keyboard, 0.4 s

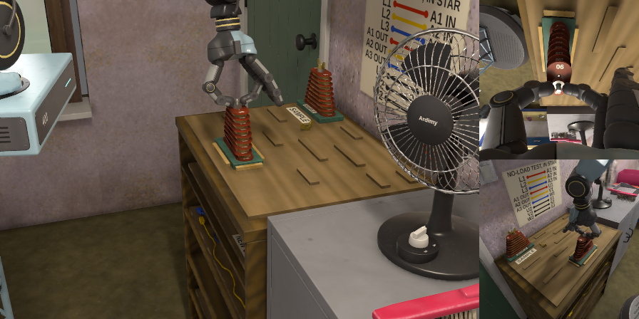R -11 495 1386, 11 97 -23, 95 -4 30, 13, tips 0 -20 158, 30 107 171, 0 16 161, -30 95 176. Camera 642, -1 42 91, 100 1 0

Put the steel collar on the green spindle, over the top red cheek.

> z3 thumb 0 -5 1 index 0 -1 2 middle 0 7 2
